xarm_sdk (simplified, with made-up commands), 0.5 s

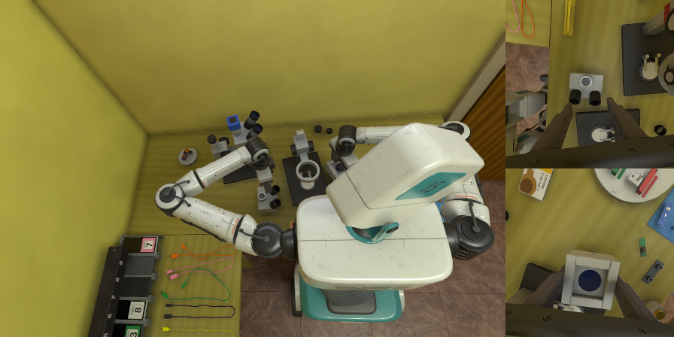R 430 -21 87, 0 0 -100, -91 -42 0, 83. L 341 280 189, 0 0 -100, 97 26 0, 68. Base. Camera -135 156 1240, 45 15 -88, 2 -99 -16
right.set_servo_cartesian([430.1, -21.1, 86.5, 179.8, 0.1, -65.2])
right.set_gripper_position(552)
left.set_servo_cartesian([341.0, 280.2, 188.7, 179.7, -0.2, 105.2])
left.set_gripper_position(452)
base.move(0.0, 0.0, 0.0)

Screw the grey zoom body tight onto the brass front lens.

right.set_servo_cartesian([430.1, -21.0, 86.7, 179.8, 0.1, -65.1])
right.set_gripper_position(840)
left.set_servo_cartesian([341.1, 280.0, 188.8, 179.7, -0.2, 105.1])
base.move(0.1, -0.1, 0.0)
